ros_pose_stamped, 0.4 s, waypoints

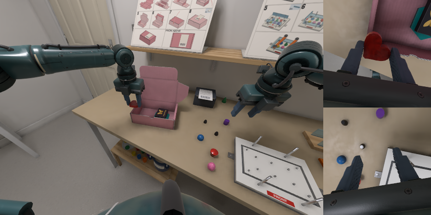R 439 -275 147, 25 -1 -97, 0 -100 1, 52. L 512 163 117, 8 -1 -100, -16 -99 -1, 44. Base. Camera 115 6 412, 78 5 -62, 7 -100 0
right_pose: {position: {x: 0.4386, y: -0.2750, z: 0.1467}, orientation: {x: 0.992, y: -0.002, z: 0.126, w: 0.004}}
right_gripper: {position: 0.0515}
left_pose: {position: {x: 0.5123, y: 0.1627, z: 0.1175}, orientation: {x: -0.996, y: 0.082, z: -0.040, w: 0.001}}
left_gripper: {position: 0.0437}
base: {forward: 0.0000, left: 0.0000, turn_left: 0.000}

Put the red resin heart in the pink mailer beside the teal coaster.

right_pose: {position: {x: 0.4385, y: -0.2750, z: 0.1470}, orientation: {x: 0.992, y: -0.002, z: 0.127, w: 0.004}}
left_pose: {position: {x: 0.5022, y: 0.1338, z: 0.1169}, orientation: {x: -0.994, y: 0.098, z: -0.037, w: -0.003}}
left_gripper: {position: 0.0392}
